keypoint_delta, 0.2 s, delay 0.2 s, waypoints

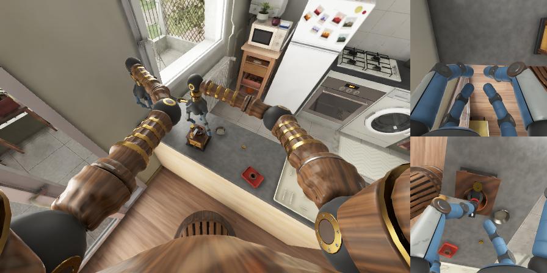R -49 721 620, -1 100 0, 85 0 52, 34, tips 0 -26 179, 146 0 157, 0 27 178, -145 0 158. L -372 695 727, 0 100 0, 97 0 26, 34, tips 0 27 178, 27 0 178, 0 -27 179, -27 0 179. Base. Camera 1867, 0 83 56, 100 0 0

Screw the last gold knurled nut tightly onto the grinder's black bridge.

R601500481509499495494499500t500500500i500500500m500500500r500500500 L502499500505501501496501499t500499500i500500500m500499500r498500500 B500500500
